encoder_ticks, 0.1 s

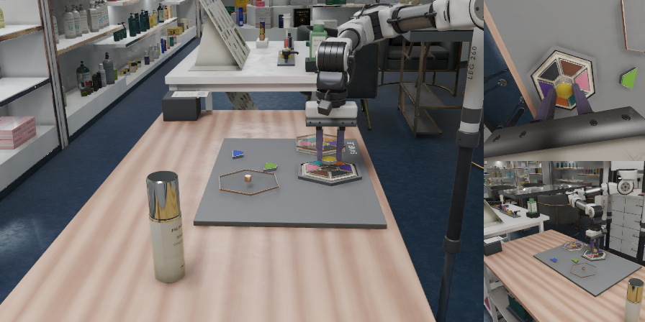R joints 83 80 -102 127 -105 87 -15, 594 -116 56, 1 0 -100, 87 -50 0, 32. Torso joints 630. Base. Camera 1259 870 479, -39 -86 -35, -91 42 -2
2995,2960,892,3493,853,3033,1877,32,630,0,0,2048

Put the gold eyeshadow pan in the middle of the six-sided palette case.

2995,2957,885,3491,847,3029,1877,30,630,0,0,2048
